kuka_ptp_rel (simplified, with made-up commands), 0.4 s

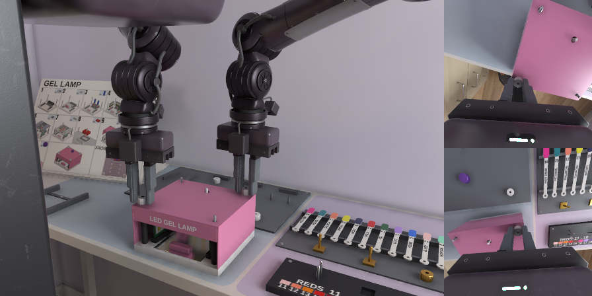R joints 74 8 -108 91 -70 -17 -15, 366 22 106, 0 0 -100, 13 -99 0, 18. L joints 74 39 -125 130 -60 -37 18, 205 142 105, -2 -1 -100, 38 -92 0, 19. Torso joints 860. Base. Camera -205 -376 375, 75 60 -27, 63 -78 1

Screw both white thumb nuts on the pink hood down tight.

R: PTP_REL {A1 -2.42, A2 0.79, A3 2.83, A4 -0.42, A5 -2.01, A6 -2.26, A7 48.48}
R: GRIP(0.0)
L: PTP_REL {A1 1.20, A2 -1.38, A3 -1.43, A4 -0.06, A5 0.12, A6 0.16, A7 -48.02}
L: GRIP(0.0)
